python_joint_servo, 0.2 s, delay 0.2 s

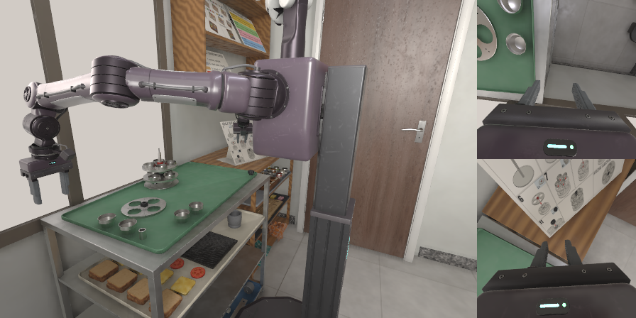R joints 108 77 -117 99 -73 -27 -15, 495 -517 172, 28 -41 -87, -82 -57 0, 34. L joints 98 42 -113 47 -74 15 101, 624 443 159, 11 0 -99, -8 100 -1, 65. Torso joints 754. Base. Camera -180 768 464, 46 -85 -27, -88 -48 1
right.servo_j([1.892, 1.350, -2.035, 1.734, -1.282, -0.467, -0.259])
right.gripper.move(0.034)
left.servo_j([1.706, 0.734, -1.969, 0.813, -1.300, 0.269, 1.764])
left.gripper.move(0.065)
torso.move(0.754)
base.move(0.000, 0.000, 0.000)

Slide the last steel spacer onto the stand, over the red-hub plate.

right.servo_j([1.892, 1.351, -2.035, 1.735, -1.281, -0.467, -0.259])
left.servo_j([1.705, 0.732, -1.971, 0.810, -1.300, 0.269, 1.764])
base.move(0.000, 0.001, 0.014)
